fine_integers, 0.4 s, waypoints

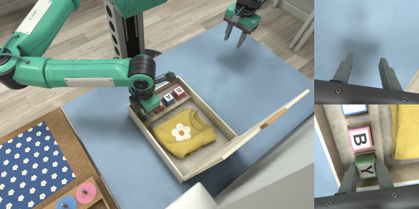R 548 -283 820, 0 1 -100, 100 3 0, 31. L 512 142 902, 0 0 -100, -98 -18 0, 46. Camera 882 -466 1474, -43 30 -85, 56 83 1
54798,-28259,82013,-21827,-22501,-6,3106,51222,14182,90174,-24121,20123,-74,4606

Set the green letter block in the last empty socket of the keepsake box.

54798,-28259,81413,-21806,-22529,-91,2625,51187,14138,90139,-24000,20222,-150,4606
